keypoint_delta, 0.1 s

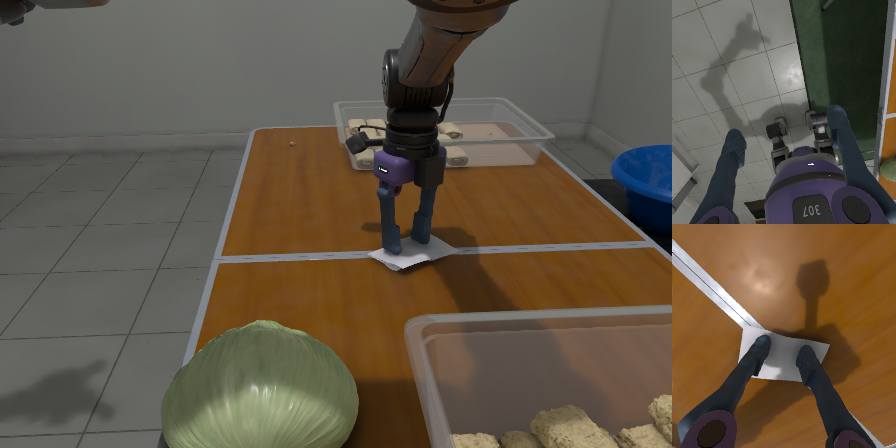R 89 350 682, -1 100 0, 81 0 59, 34. L -520 84 867, 0 100 0, 100 0 5, 100. Camera 370, -1 44 90, 100 2 0

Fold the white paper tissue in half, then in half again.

R500506500500500500500500500 L500500500
